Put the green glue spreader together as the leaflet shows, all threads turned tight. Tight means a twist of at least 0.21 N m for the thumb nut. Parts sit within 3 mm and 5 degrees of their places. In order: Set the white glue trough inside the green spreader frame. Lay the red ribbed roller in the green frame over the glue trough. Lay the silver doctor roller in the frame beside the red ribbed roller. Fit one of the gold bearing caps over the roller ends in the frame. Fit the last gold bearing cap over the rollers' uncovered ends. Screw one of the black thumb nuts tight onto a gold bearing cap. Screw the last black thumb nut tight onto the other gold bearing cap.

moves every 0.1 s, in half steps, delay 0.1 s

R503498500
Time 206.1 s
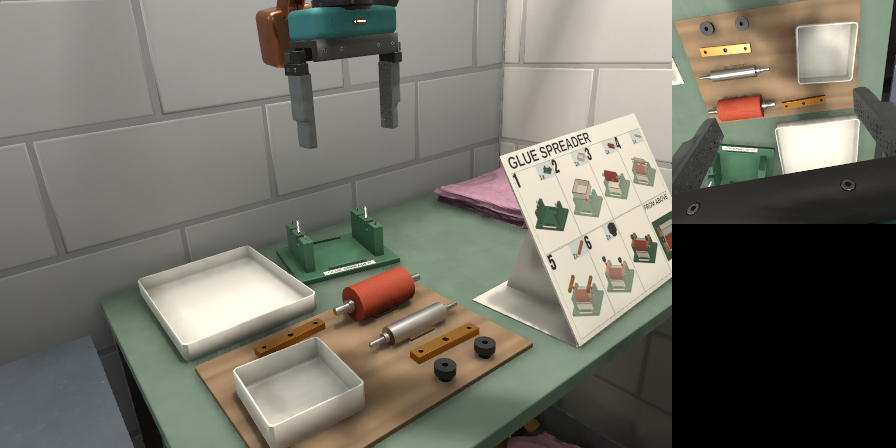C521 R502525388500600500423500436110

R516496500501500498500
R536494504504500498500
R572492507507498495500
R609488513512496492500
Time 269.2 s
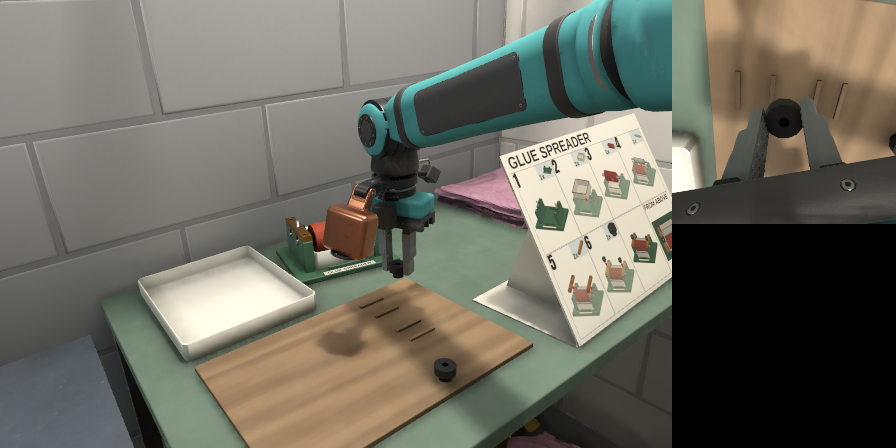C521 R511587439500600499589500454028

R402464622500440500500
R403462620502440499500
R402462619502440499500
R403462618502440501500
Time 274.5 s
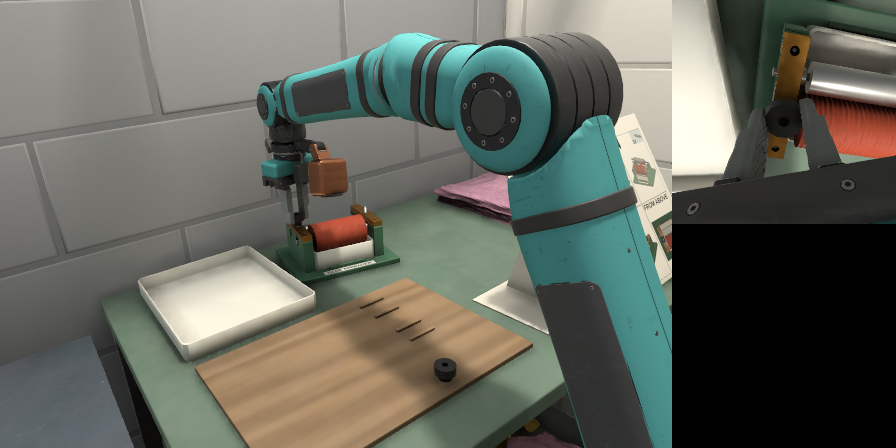C521 R473586486500600500572500570027

R500502497500502500513
hold
hold
hold
R501494499500492500500
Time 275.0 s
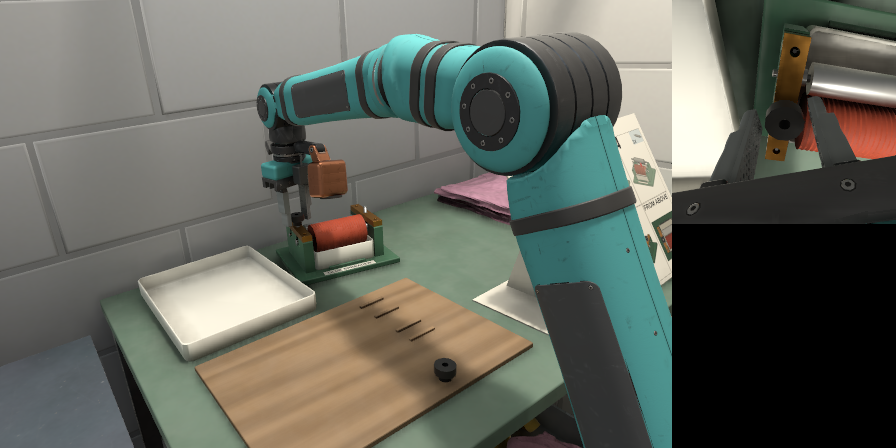C521 R473586486500600500572500569040

R501496499500456500500
R501496499500414500500
R500496497500386500500
R501496497500378500500
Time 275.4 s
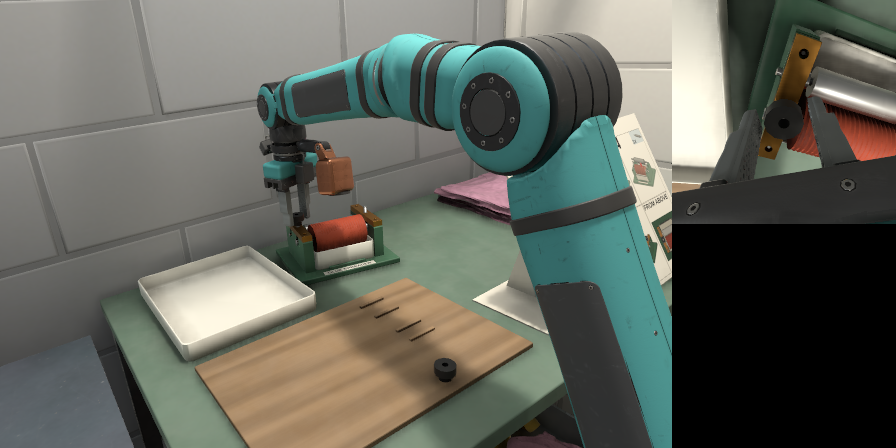C521 R473586486500600500537500593040

R499496498500376500500
R500498498500376500500
R500498498500376500500
R500496498502376500500
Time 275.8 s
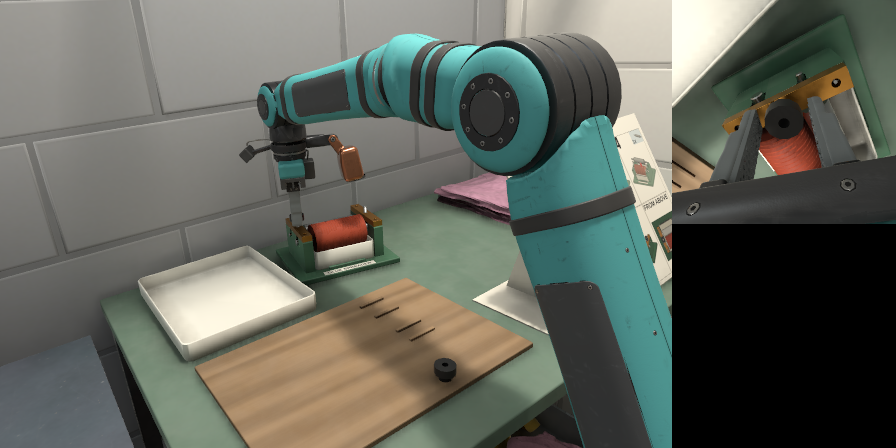C521 R473586486500600499470501595040

R501496498502376501500
R501496498502376501500
R500498497500376500500
R501496497500376500500
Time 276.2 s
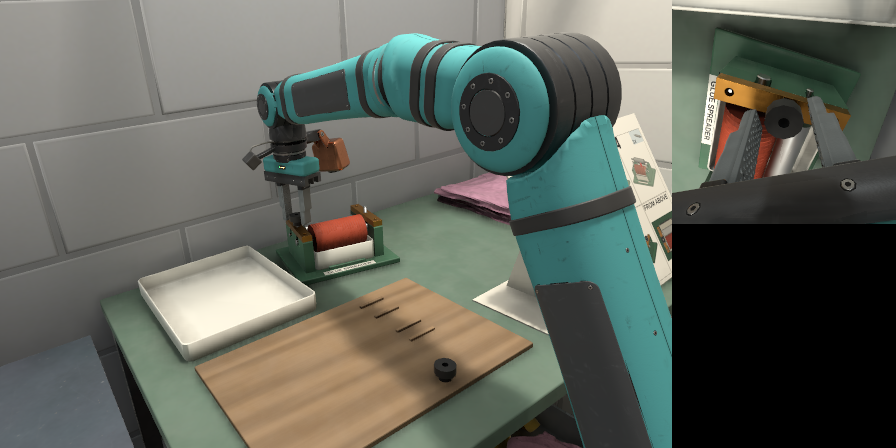C521 R473586486500600500411500546040

R501496497500376500500
R502496498500376502500
R500496498500376502500
R500496498502376502500
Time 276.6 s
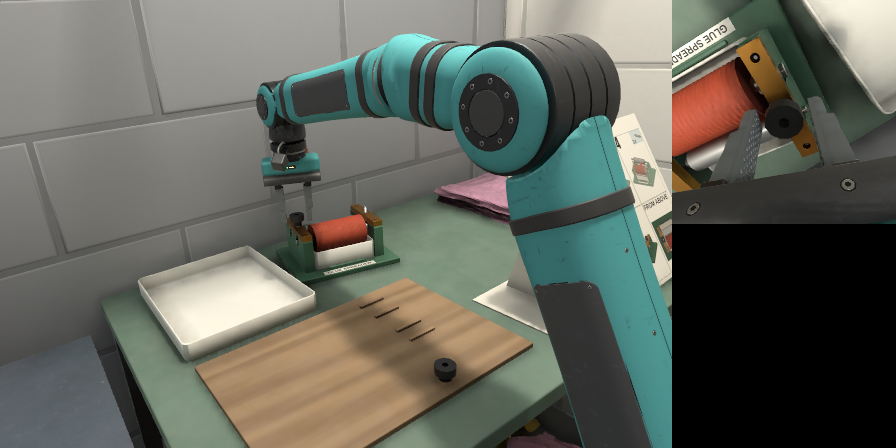C521 R473586486500600500405500470040

R501496498502376501500
R501498498500376500500
R500498497500376500500
R501498497500376500500
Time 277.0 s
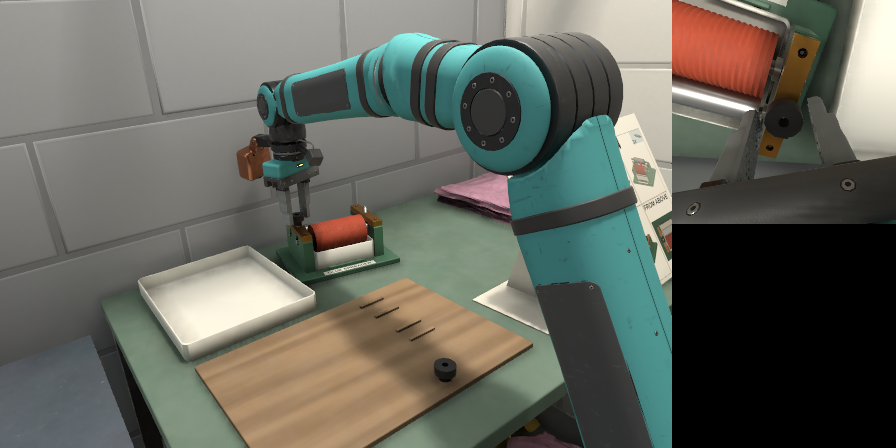C521 R473586486500600500463500407040

R501496497500376500500
R502496498500376500500
R500496500500376500500
R500496498500376500500
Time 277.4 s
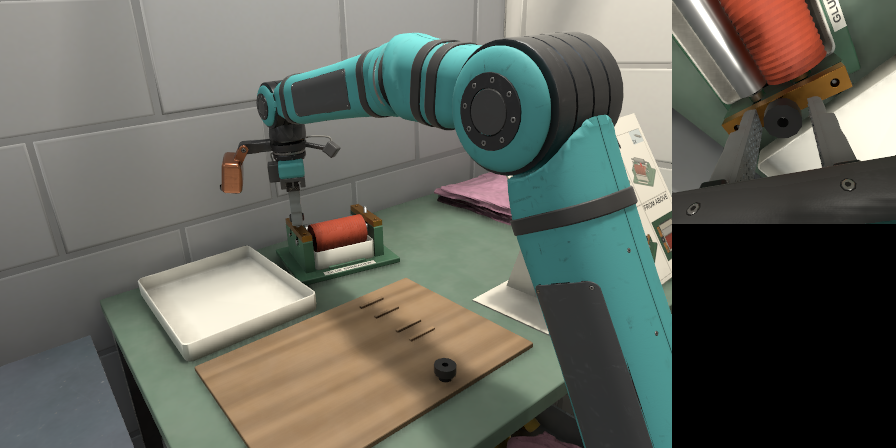C521 R473586486500600500530500405040

R501496498500376500500
R501496498500376500500
R501496499499376499500
R501496497499384498500
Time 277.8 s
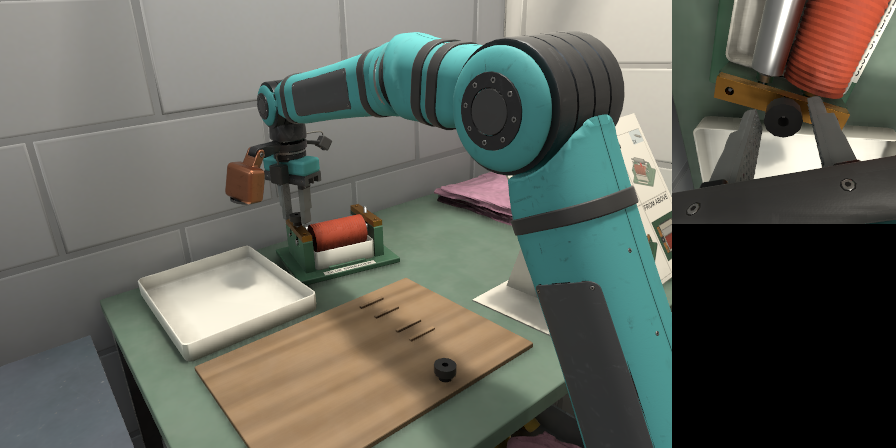C521 R473585486500600500593500463040

R499498498500420500500
R500498498500462500500
R500498498500490500500
R500498498500498500480
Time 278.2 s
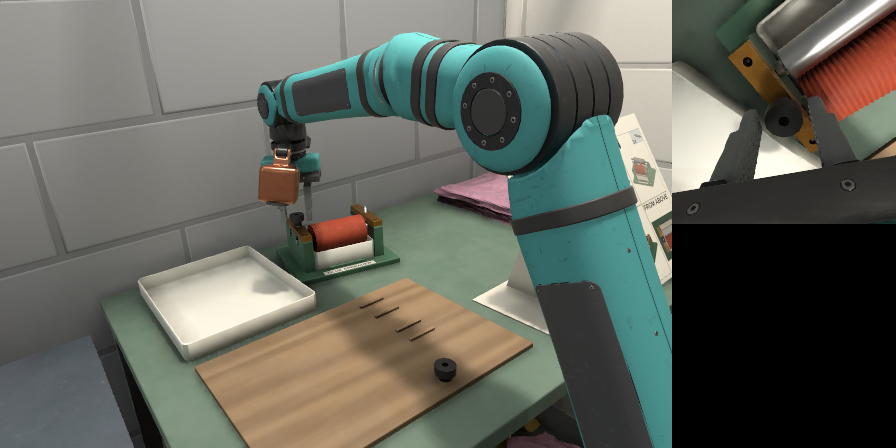C521 R473585486500600500600500498040

R500496498500500500500
hold
hold
R500496498500508500500
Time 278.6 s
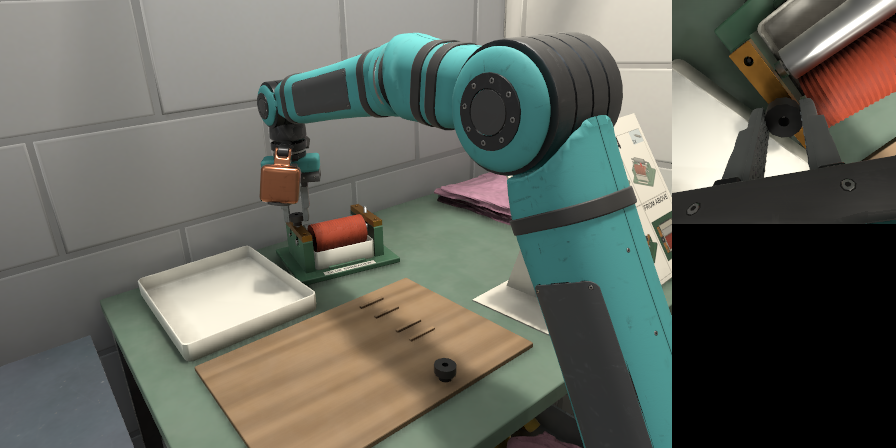C521 R473585486500600500600500498027

R500496498500544500500
R500496498500586500500
R500496498500614500500
R501496498500622500500
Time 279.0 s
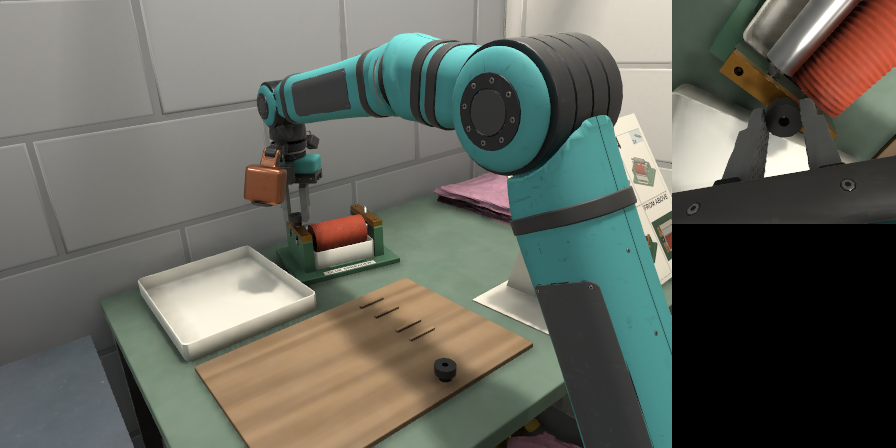C521 R473585486500600500585500448027

R501496497500624500500
R500496497500624500500
R501496499500624500500
R501496498500624500500
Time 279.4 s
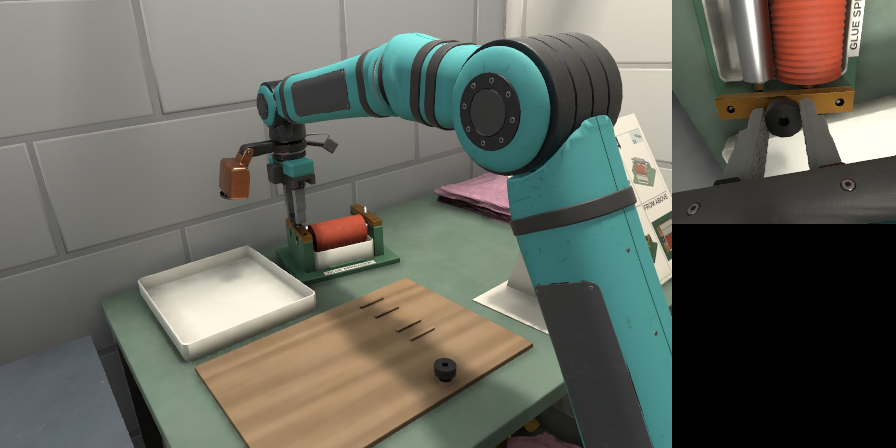C521 R473586486500600500524500403027

R501496498500624500500
R500496498500624500500
R500496498500624500500
R501496498500624500500
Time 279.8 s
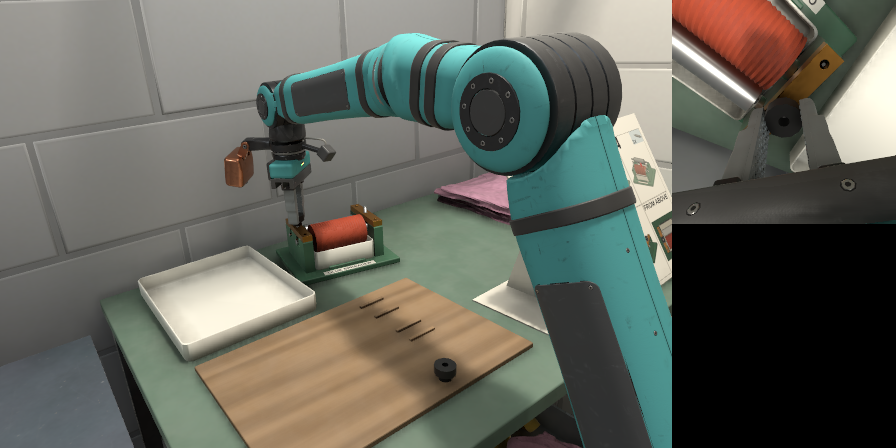C521 R473586486500600500448500415027

R501496497500624500500
R500496497500624500500
R500496497500624500500
R501496498500624500500
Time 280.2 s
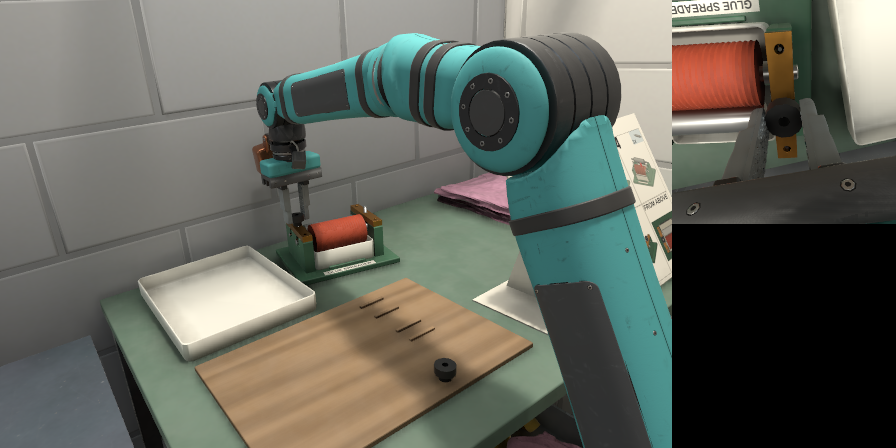C521 R473586486500600500403500476027

R501496498500624500500
R500496498500624500500
R500496498500624502500
R500496498500624500500
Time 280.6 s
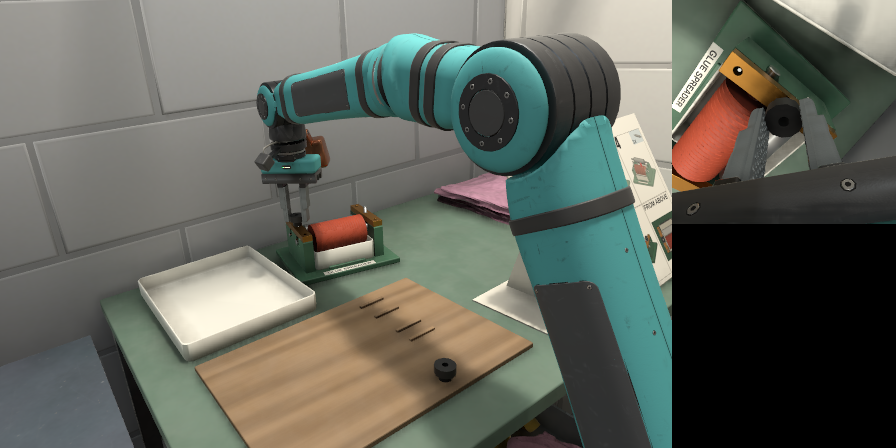C521 R473586486500600499410500543027

R501496497502624499500
R500496497502624499500
R500498497500624500500
R499498497500624500500
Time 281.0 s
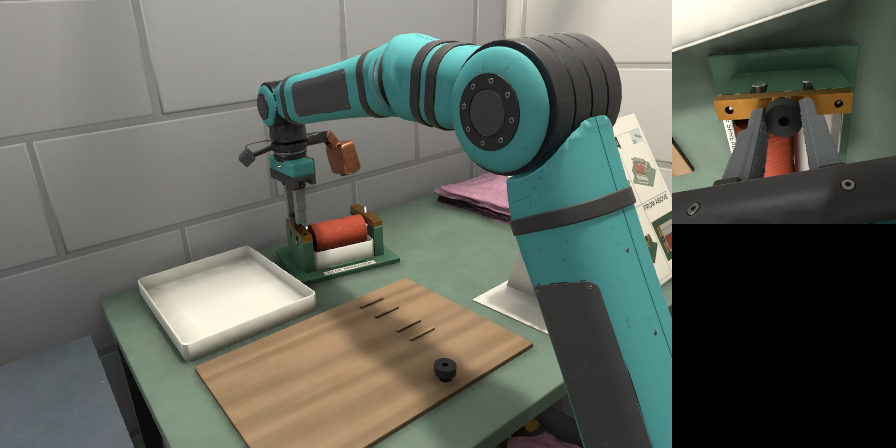C521 R473586486500600500476500597027

R501498498500624500500
R500498498500624500500
R500498498500624500500
R500498498500618500500
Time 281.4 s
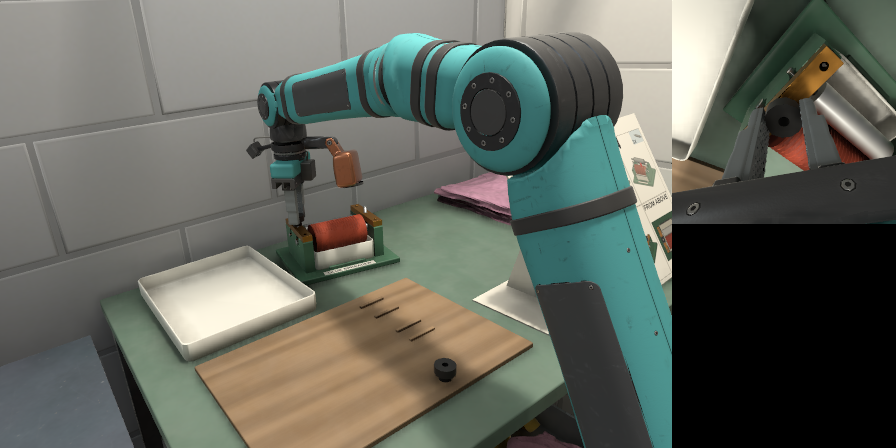C521 R473586486500600500552500586027

R501498497500582500500
hold
hold
hold
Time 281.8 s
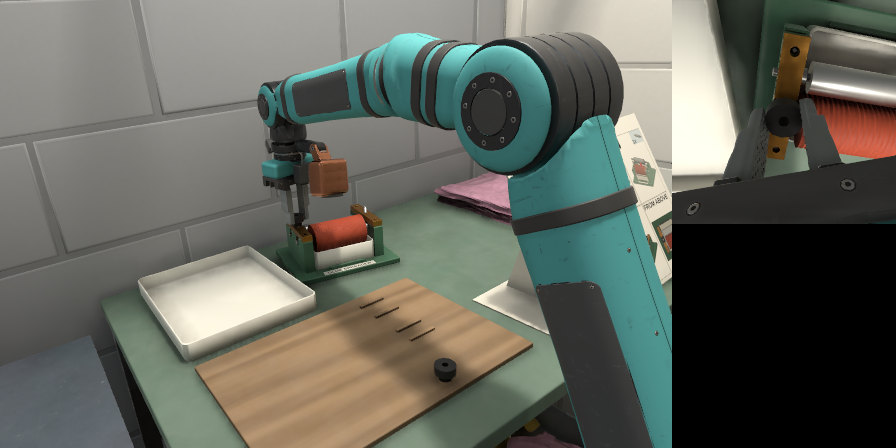C521 R473586486500600500572500569027

hold
R500496497500500500513
hold
hold
hold
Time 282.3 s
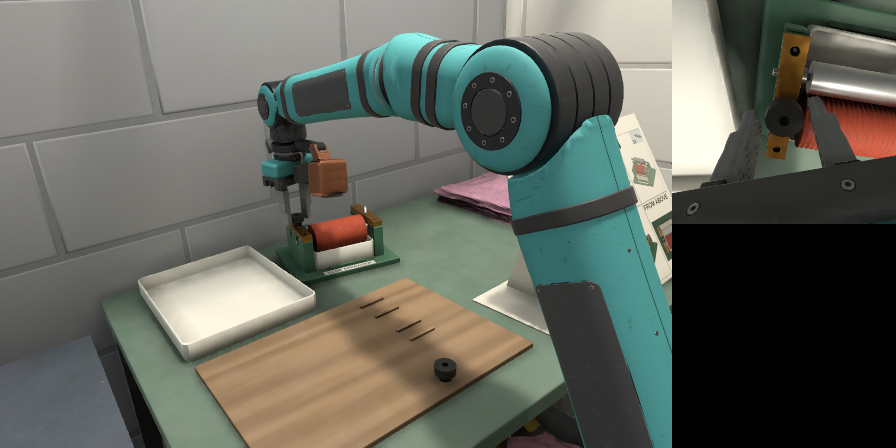C521 R473586486500600500572500569040

R501498499500478500500
R501498499500436500500
R501498499500398500500
R499498498502380499500
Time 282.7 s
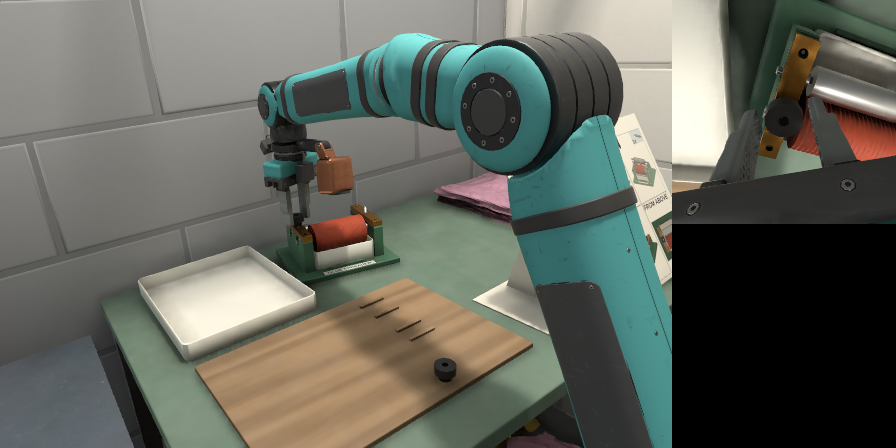C521 R473586486500600500537501593040

R499498498502376499500
R499496498502376499500
R502496498500376500500
R500496498500376500500
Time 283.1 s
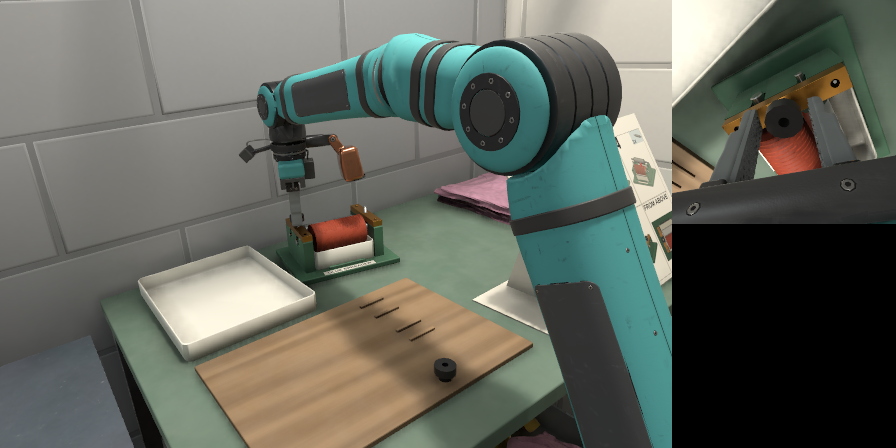C521 R473586486500600500461500592040

R501498498500376500500
R499498497502376501500
R500498497502376501500
R500496497501376502500
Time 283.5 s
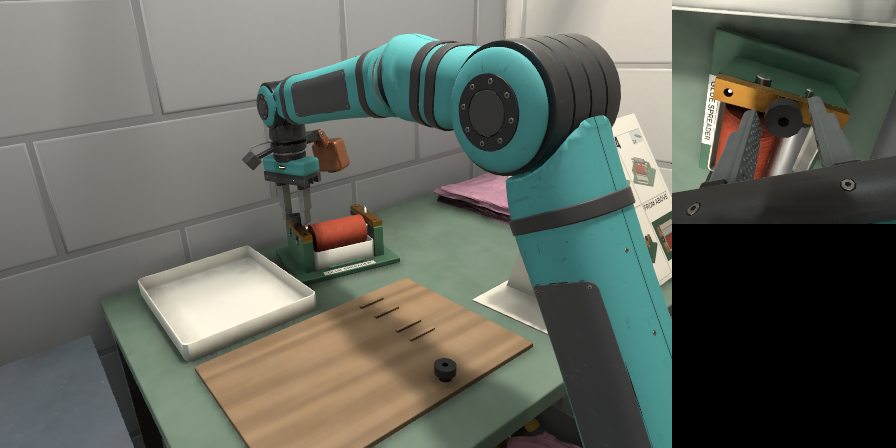C521 R473586486500600500407500537040

R501496497500376500500
R501496498500376500500
R502498498500376500500
R500498498502376502500
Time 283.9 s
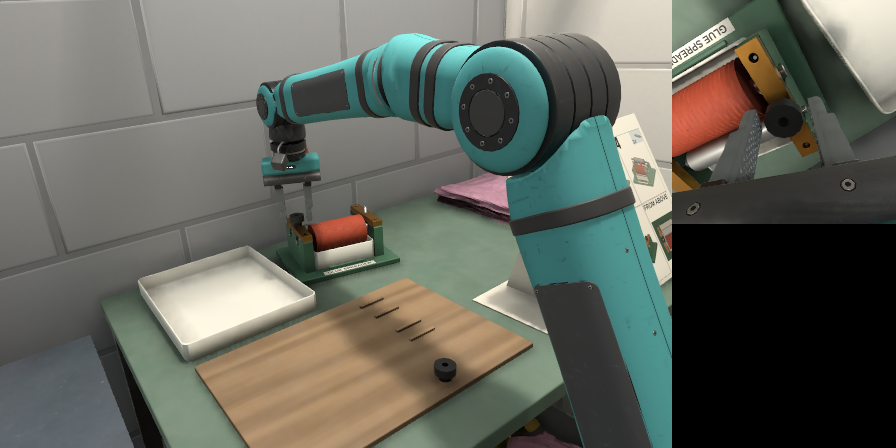C521 R473586486500600500405500470040

R501498498501376503500
R501496498500376500500
R501496498500376500500
R502498499500376500500
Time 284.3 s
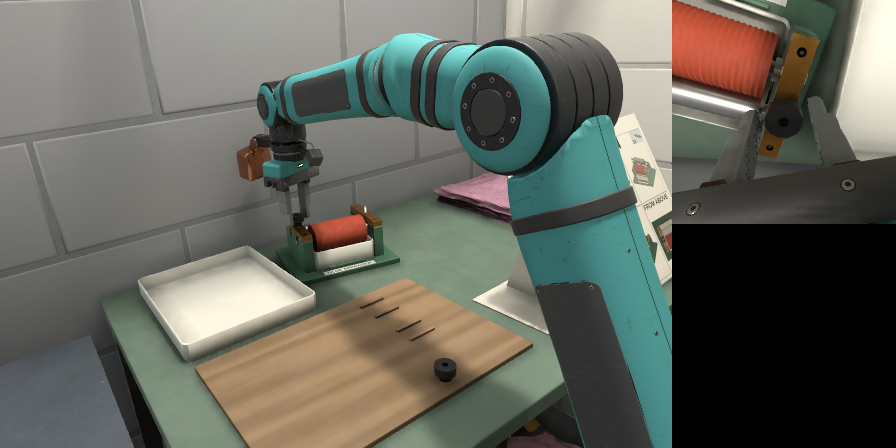C521 R473586486500600500463500407040

R501498497500376500500
R501498498500376500500
R500496498500376500500
R500496498500376500500
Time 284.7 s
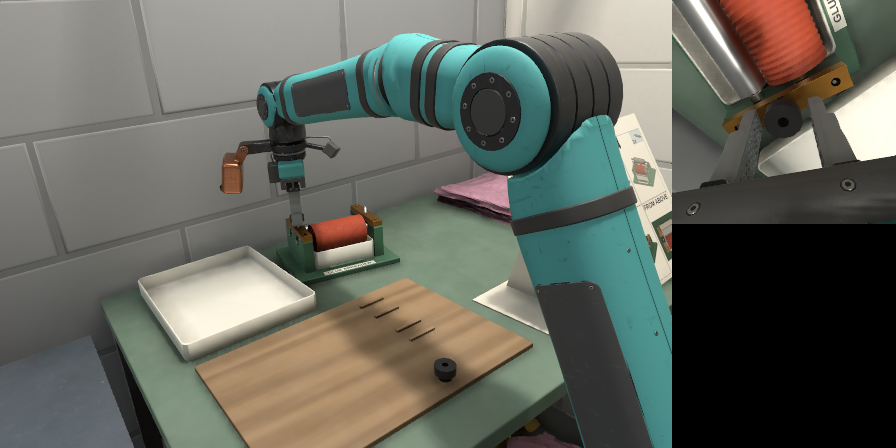C521 R473586486500600500530500405040

R501496498500376500500
R501498498500376500500
R501498498500376500500
R500498497499376498500
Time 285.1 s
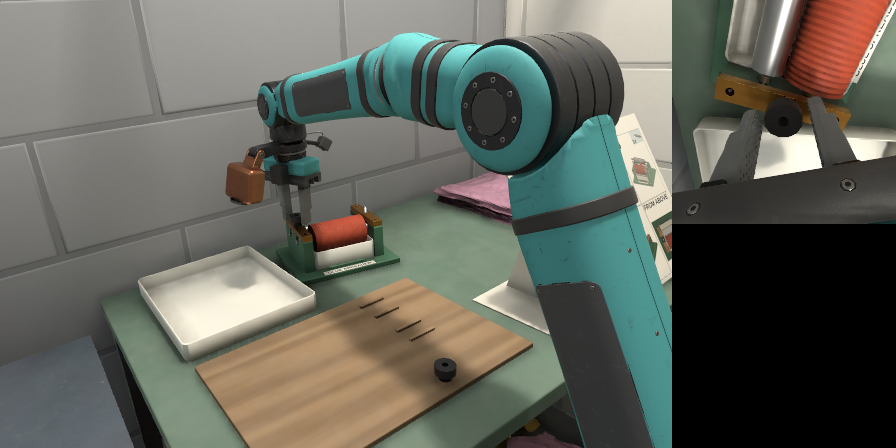C521 R473586486500600500593501463040

R499498498499400498500
R499498498500442500500
R500496498500478500500
hold
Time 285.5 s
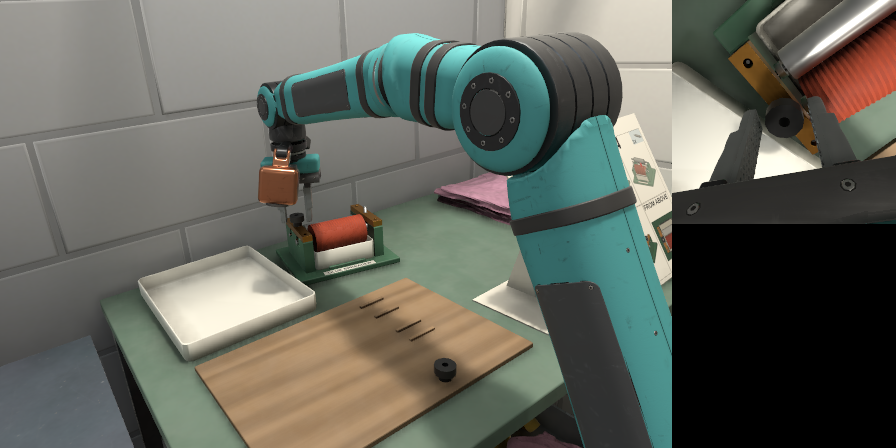C521 R473586486500600500600500498040

R500496498500500500480
hold
hold
hold
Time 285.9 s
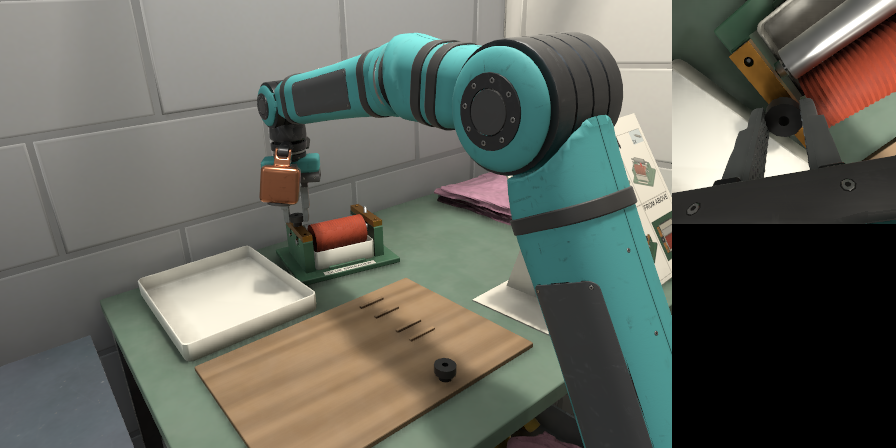C521 R473586486500600500600500498027

R500498498500524500500
R500498498500566500493
R500498498500602500500
R502498498500620500500
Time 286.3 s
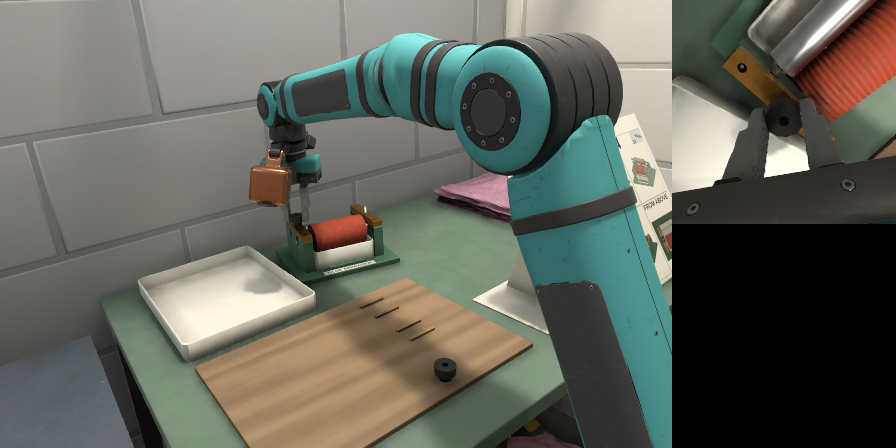C521 R473586486500600500590500456027

R501498497500622500500
R502498499500624500500
R501498499500624500500
R501498498500624500500
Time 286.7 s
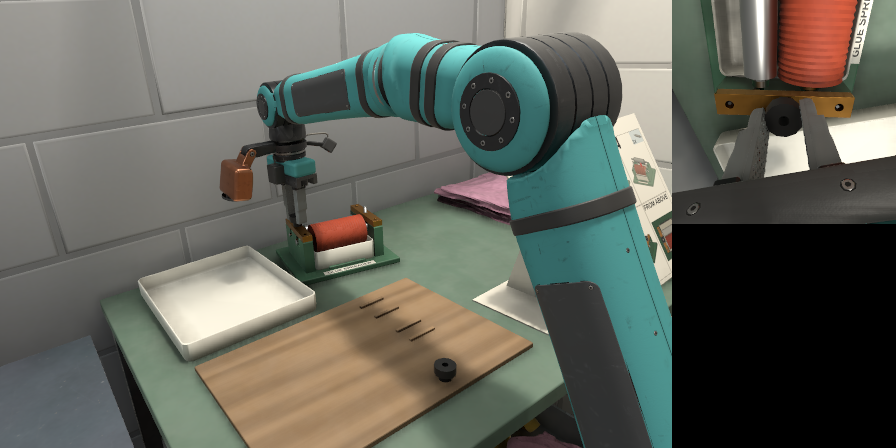C521 R473586486500600500542500409027

R501498498500624500500
R500498498500624500500
R500498498500624500500
R502498498500624500500
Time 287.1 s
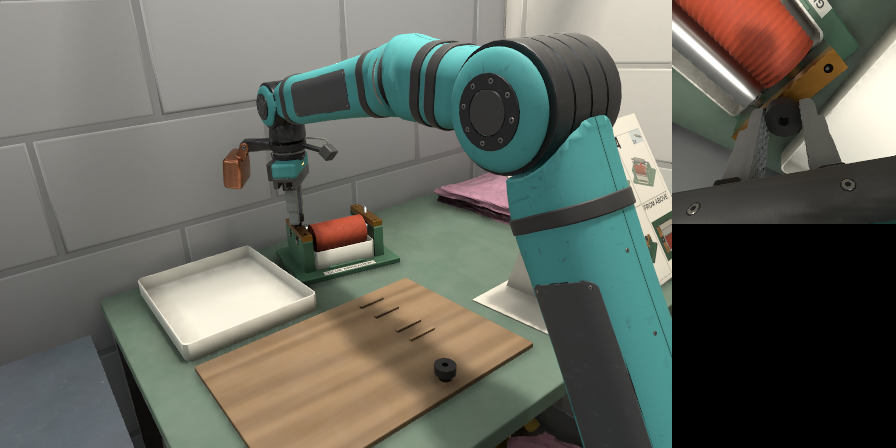C521 R473586486500600500457500410027

R501498497500624500500
R501498497500624500500
R500498497500624500500
R501498498500624500500
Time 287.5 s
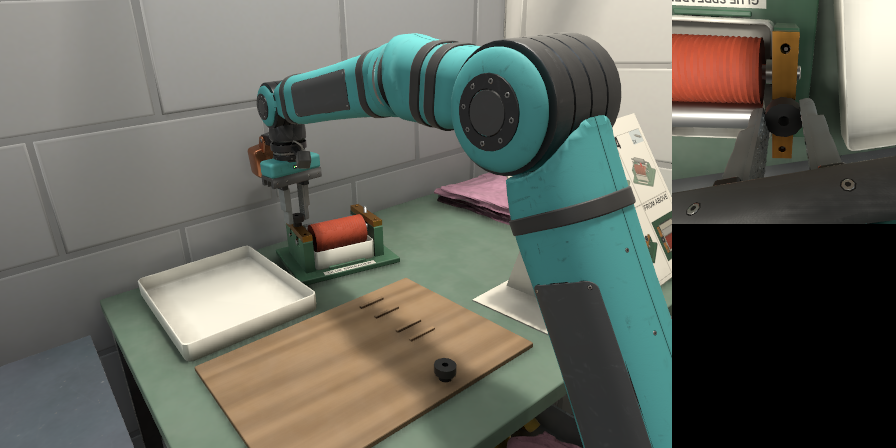C521 R473586486500600500406500467027

R502498496500624500500
R501498496500624500500
R500498496500624500500
R500498498500624500500
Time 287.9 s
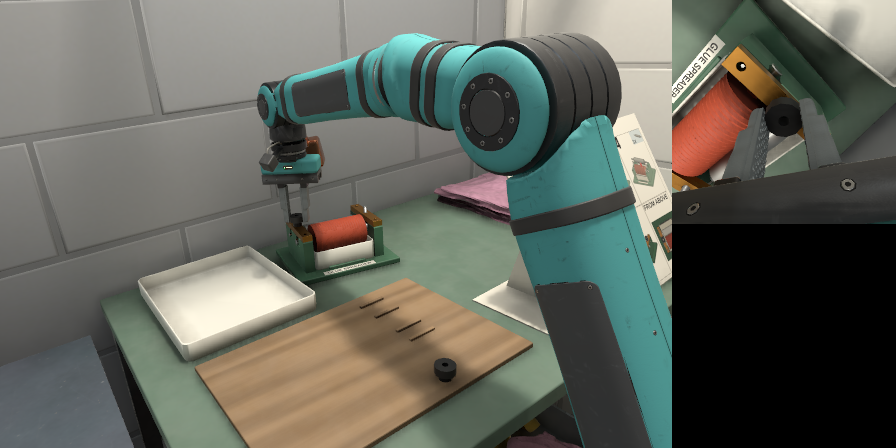C521 R473586486500600500406500534027

R501498497500624500500
R501498497500624500500
R500498497500624500500
R500498497500626500500
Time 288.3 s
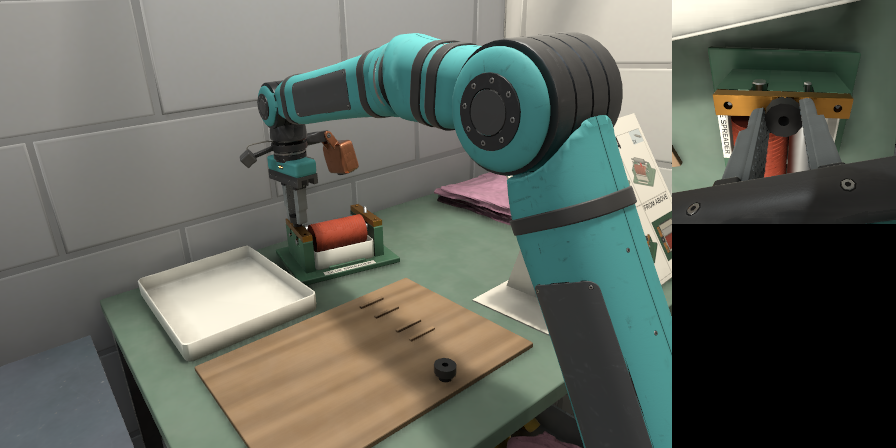C521 R473586486500600500467500594027

R499498497500626500500
R500498498500624500500
R500498498500624500500
R500498498500624500500
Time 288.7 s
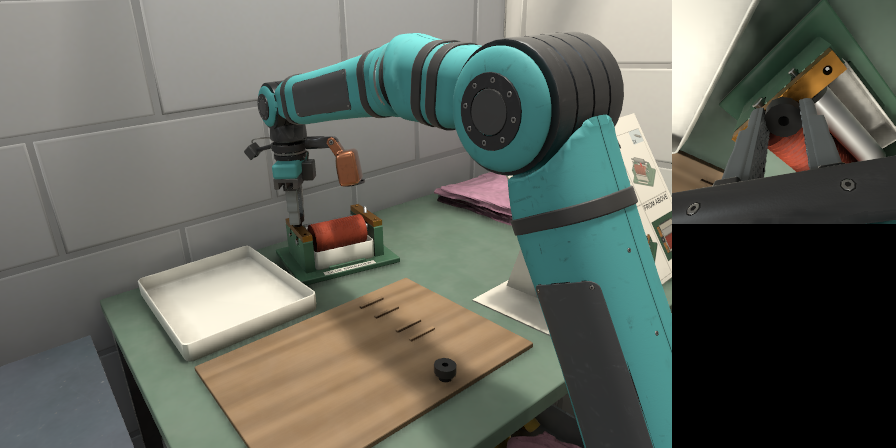C521 R473586486500600500534500594027

R499498498500600500500
R499498498500558500500
hold
hold
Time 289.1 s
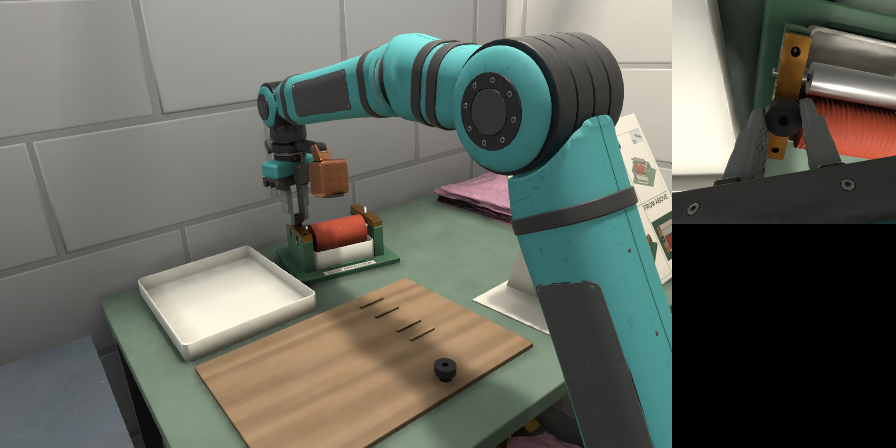C521 R473586486500600500572500569027

R500498497500500500500
hold
R500498497500500500513
hold
hold
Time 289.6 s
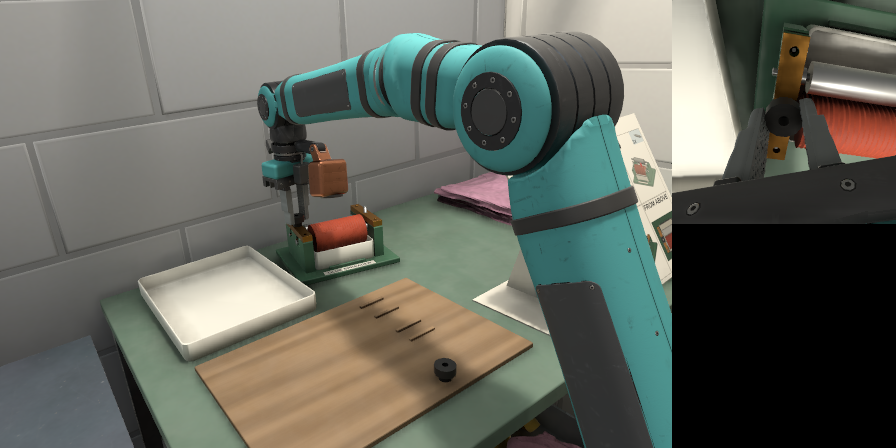C521 R473586486500600500572500569040

R501498499
R501498499500476500500
R501498499500434500500
R500496497500398500500
